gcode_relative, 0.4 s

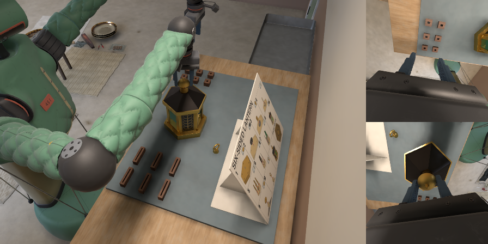R 703 -36 248, 0 0 -100, -100 -5 0, 44. L 748 298 233, 0 0 -100, -39 -92 0, 56. Base. Camera 739 -818 918, -4 66 -75, 100 2 -3

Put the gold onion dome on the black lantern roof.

T1 G91 G1 X0.3 Y-0.1 Z-0.4 A0.0 B0.0 C0.0 S68.1
